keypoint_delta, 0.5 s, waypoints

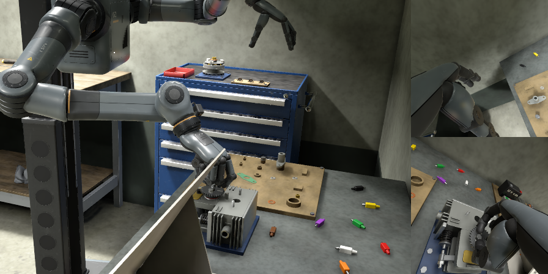R 37 433 934, 5 100 -1, 78 -4 -62, 3, tips 17 32 107, 25 59 109, 6 44 66, -13 42 59. L 210 159 1391, 0 100 0, -100 0 9, 96, tips 17 13 122, 29 -106 123, 6 -107 125, -18 -107 121. Base. Camera 522, 1 32 95, 100 -4 0

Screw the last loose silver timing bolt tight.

R504500495497499493497500529t500503501i500498500m500499509r500498506 L501501500 B500500500
